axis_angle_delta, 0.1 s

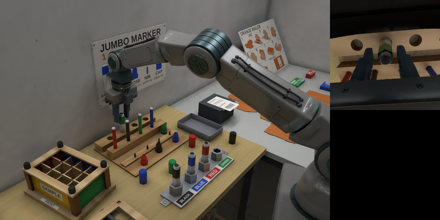R 738 -131 89, 9 -3 -100, -30 -95 0, 36. Camera 204 667 652, 36 -79 -49, -91 -41 0

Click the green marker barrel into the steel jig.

position: 0.0 0.0 -1.2; rotation: -0.95 -0.32 -0.01 0.5
